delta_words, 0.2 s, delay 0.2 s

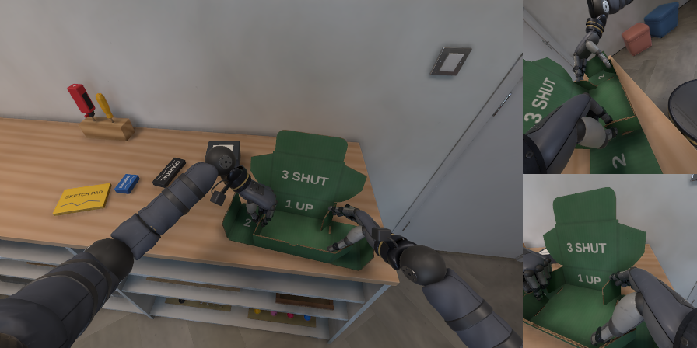R 194 553 348, -65 71 26, 25 -12 96, 96, tips 14 -11 123, 24 107 124, 3 104 126, -13 107 121, -28 104 102. L 1 571 379, -1 99 -10, -99 0 13, 0, tips 15 -40 124, 17 -52 125, 7 -45 63, -10 -43 56, -22 -42 51. Base. Camera 621, 0 70 71, 100 0 0

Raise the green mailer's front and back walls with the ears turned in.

R right 2 down 15 near 1 tipnear 3 close 1t500500500i486487502m503504499r500500500l501500500 L down 5 away 1 tipaway 0t507479491i503521490m500500500r500500500l500500500 B500500500
